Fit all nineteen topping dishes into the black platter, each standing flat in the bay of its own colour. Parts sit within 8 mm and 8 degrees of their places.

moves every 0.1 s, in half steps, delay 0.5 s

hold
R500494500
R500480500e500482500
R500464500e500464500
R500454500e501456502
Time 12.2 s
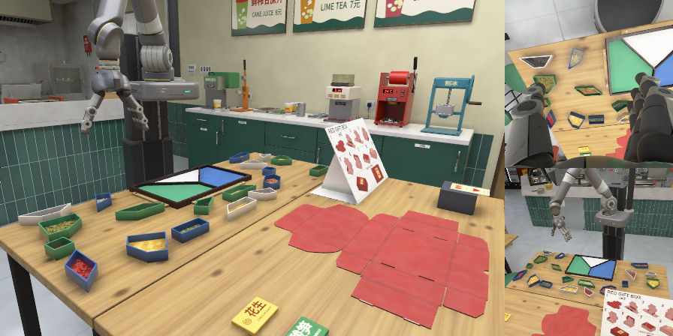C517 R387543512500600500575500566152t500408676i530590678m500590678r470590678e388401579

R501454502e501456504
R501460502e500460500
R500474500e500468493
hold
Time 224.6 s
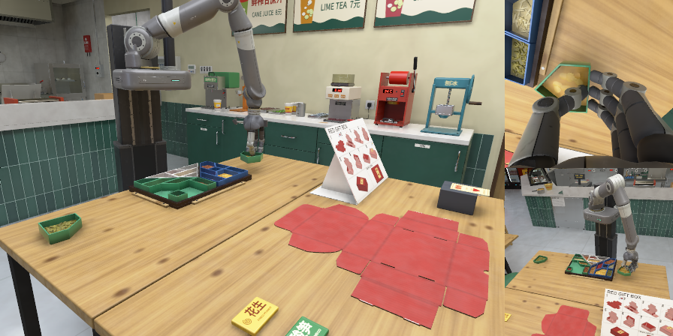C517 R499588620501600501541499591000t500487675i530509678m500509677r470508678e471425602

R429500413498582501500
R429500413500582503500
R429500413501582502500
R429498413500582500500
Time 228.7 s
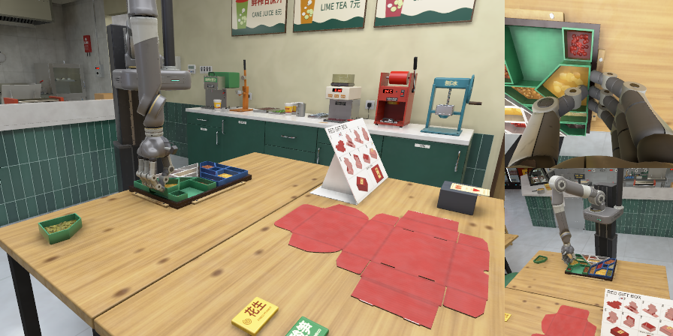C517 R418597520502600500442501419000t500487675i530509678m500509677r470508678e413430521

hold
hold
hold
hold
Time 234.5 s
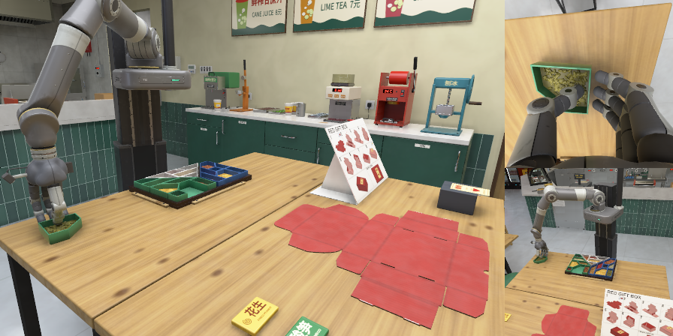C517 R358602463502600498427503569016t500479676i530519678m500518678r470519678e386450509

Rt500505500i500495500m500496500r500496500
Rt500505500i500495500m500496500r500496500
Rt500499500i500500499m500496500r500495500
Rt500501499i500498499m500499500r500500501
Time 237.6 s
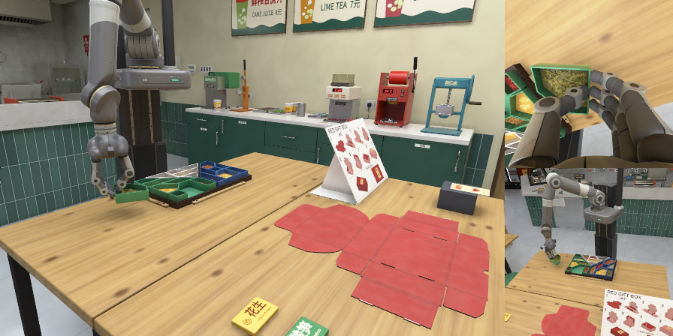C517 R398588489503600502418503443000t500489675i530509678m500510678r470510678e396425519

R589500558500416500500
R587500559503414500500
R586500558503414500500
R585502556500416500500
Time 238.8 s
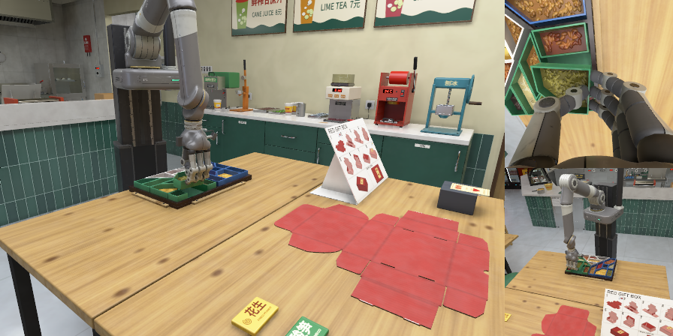C517 R451590524497600503575504433000t500489675i530509678m500510678r470510678e437424536

hold
hold
R499500498503498500500t500516493i500492497
R499504498
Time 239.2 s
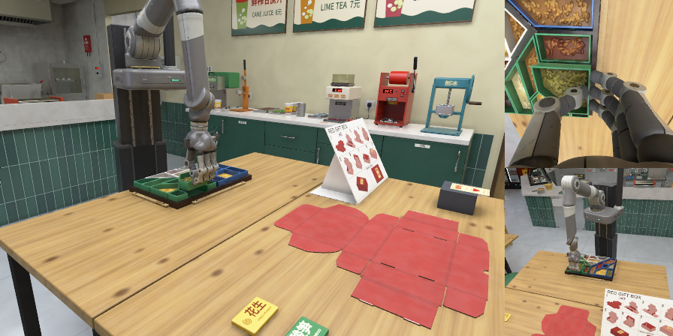C517 R453591526497600502579504439000t500489675i530509678m500510678r470510678e439425538

R499510498
R501512502
R501508502
hold
hold
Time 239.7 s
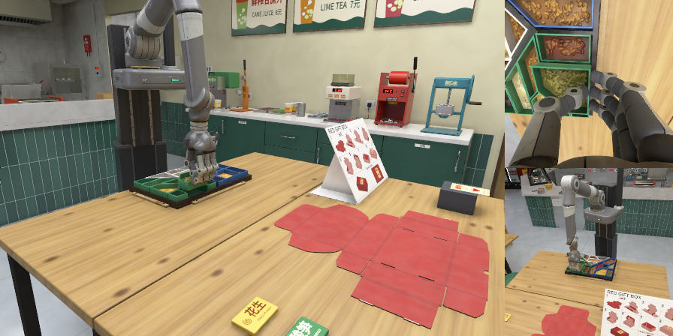C517 R453591526497600503580505440000t500489676i530509678m500510678r470510678e438426536

hold
hold
R498508501
R497518502
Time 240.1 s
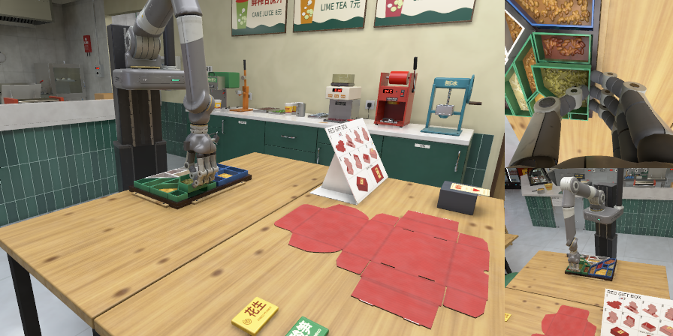C517 R453593526497600503580505440000t500489676i530509678m500510678r470510678e439427536

R497522502503500500500
R498520501
R500516500
R500512500
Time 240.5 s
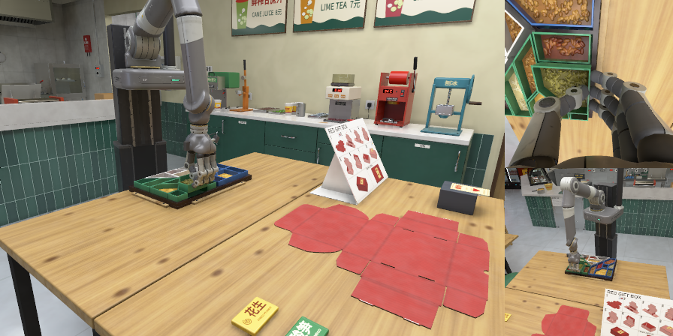C517 R453594526497600503580505440000t500489676i530509678m500510678r470510678e439428536

R500508500
R500506500
hold
R500500500
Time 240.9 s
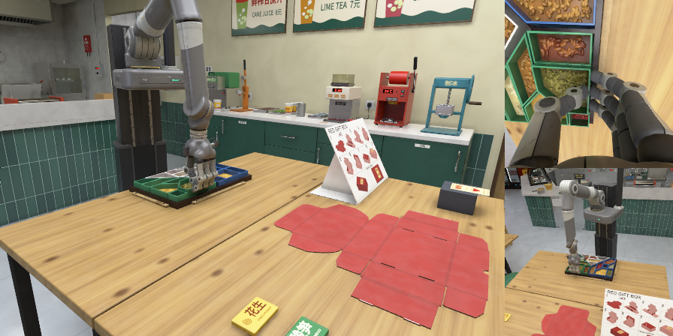C517 R453598526497600505580506440000t500489676i530509678m500510678r470510678e440432534

hold
hold
R500500500t500508496i500496498m500496498r500495498
Rt500499500i500499500m500499500r500499500
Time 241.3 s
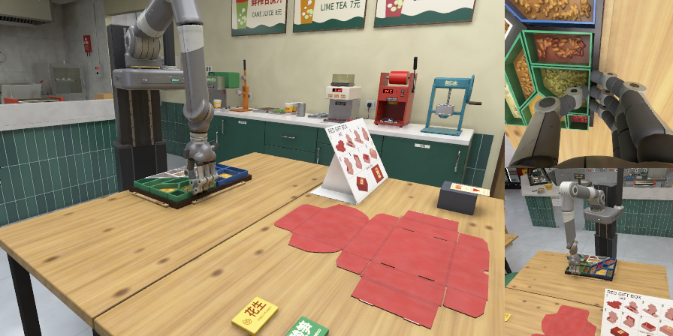C517 R453600526497600505580505440000t500489676i530510678m500510678r470510678e441434533

Rt500498500i500501500m500501500r500502500
Rt500498500i500503500m500503500r500503500
Rt500497500i500504500m500504500r500504500
Rt500495500i500506500m500506500r500506500
Rm500504500r500504500
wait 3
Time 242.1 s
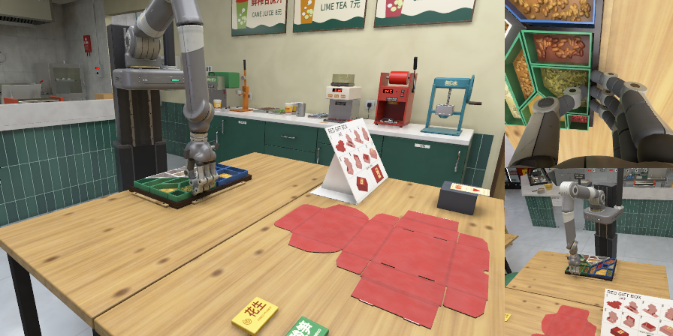C517 R453600526496600504580506440003t500486676i530512678m500512678r470512678e441434533

R500496500
R500490500
R500478500
R500464500
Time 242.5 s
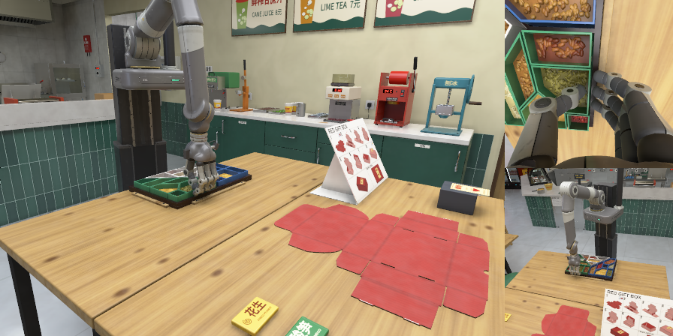C517 R453600526496600505580506440012t500481676i530517678m500516678r470517678e441434533

R498448501t500492499i500508499m500508500r500508500
R498432501t500484500i500516500m500517501r500516501e468440517
R500422500t500485500m500515500r500515500e460434520
R500420500500500500500e458434524
R500420500e456436525
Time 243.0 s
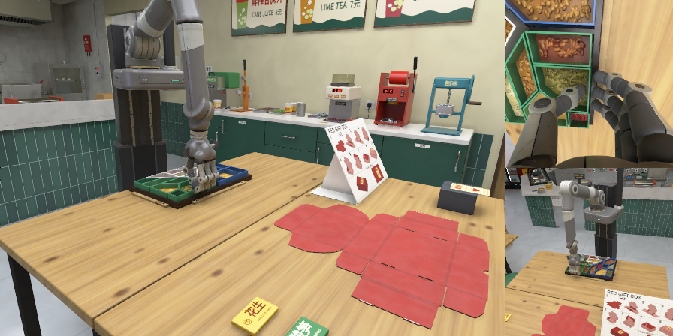C517 R453596526497600504580505440012t500481676i530517678m500516678r470517678e439429535

R498422501e458440527
R500426500e460446527
R500436500e464456525
R500450500e470468520
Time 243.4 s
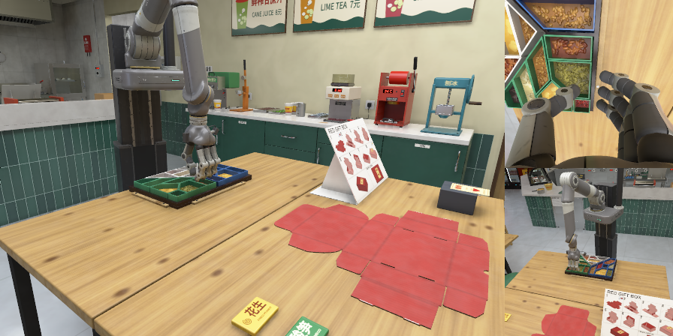C517 R453581526497600504580505440040t500468676i530531678m500531678r470531678e431415539

R500464500e479478516
R500478500e489488508
Re496496501
R500500500
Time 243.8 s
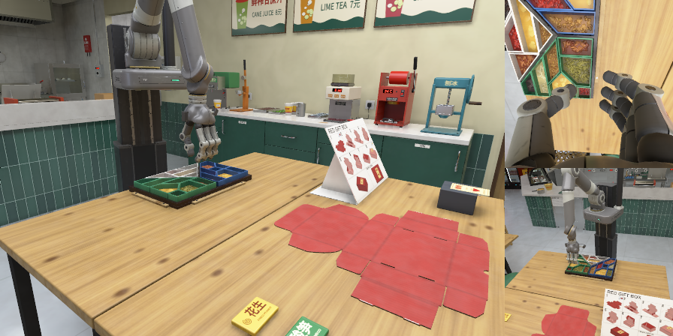C517 R453564526497600504580504440044t500465676i530533678m500533678r470533678e423403546

hold
hold
hold
hold
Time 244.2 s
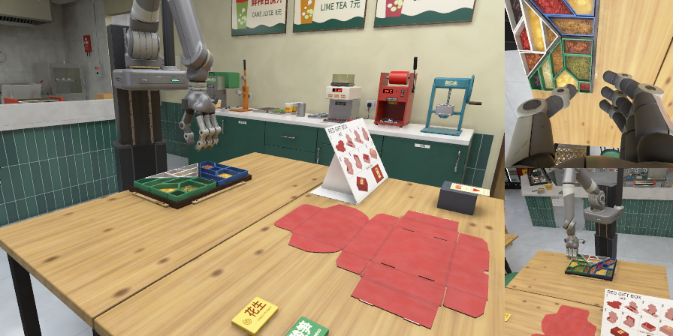C517 R453557526497600504580505440044t500465676i530533678m500533678r470533678e419399548

hold
hold
hold
hold
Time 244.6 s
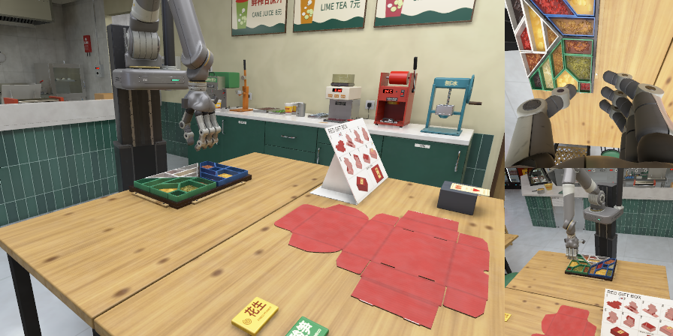C517 R453557526497600504580505440044t500465676i530533678m500533678r470533678e420399548

hold
hold
hold
hold
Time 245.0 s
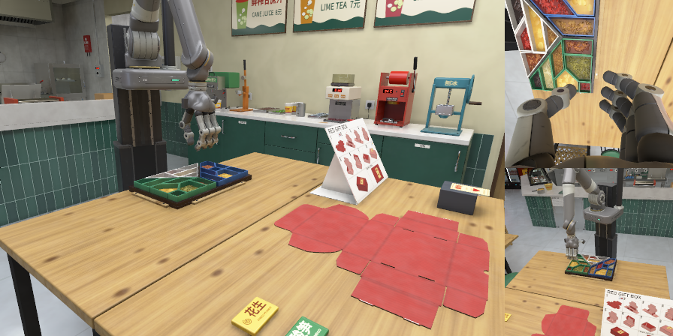C517 R453558526497600504580505440044t500465676i530533678m500533678r470533678e420399548

hold
hold
hold
hold
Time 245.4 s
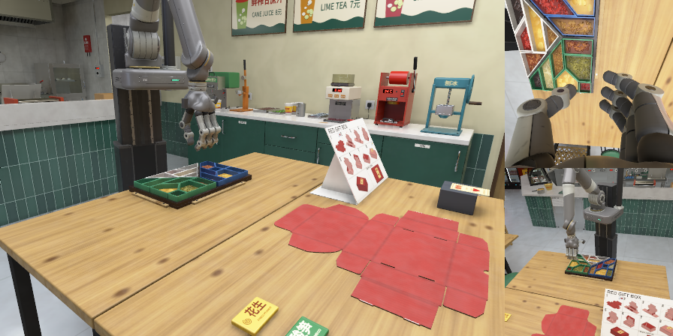C517 R453558526497600504580505440044t500465676i530533678m500533678r470533678e420399548

done
